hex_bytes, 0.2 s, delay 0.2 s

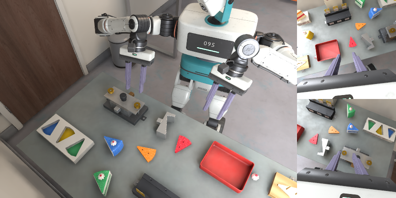R -88 648 584, -14 93 -35, -93 0 37, 48. L 212 647 453, -27 92 -28, -73 0 69, 48. Camera 832, -4 78 63, 100 5 0

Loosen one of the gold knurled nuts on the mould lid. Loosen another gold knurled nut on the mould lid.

71B9DF7A47997FF9009FF9119A68737968008FFA0B
